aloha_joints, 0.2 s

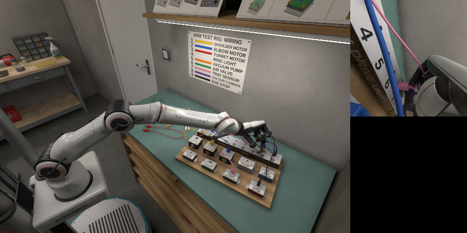R joints 23 54 57 -164 -12 109, 912 -382 68, 32 -67 -67, 92 40 4, 0, tips 22 53 155, 26 80 158, 9 64 88, -14 62 79, -32 60 72. Torso joints 479. Base. Camera 273 -674 731, 38 70 -60, 85 -52 -7
[0.400, 0.943, 0.993, -2.859, -0.201, 1.895, 0.00, 0.022, 0.053, 0.155, 0.026, 0.080, 0.158, 0.009, 0.064, 0.088, -0.014, 0.062, 0.079, -0.032, 0.060, 0.072, 0.479, 0.000, 0.000, 0.000]

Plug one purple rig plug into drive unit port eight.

[0.403, 0.945, 0.988, -2.840, -0.204, 1.878, 0.00, 0.025, 0.064, 0.150, 0.028, 0.068, 0.152, 0.009, 0.065, 0.089, -0.015, 0.062, 0.079, -0.031, 0.060, 0.072, 0.479, 0.000, 0.000, 0.000]
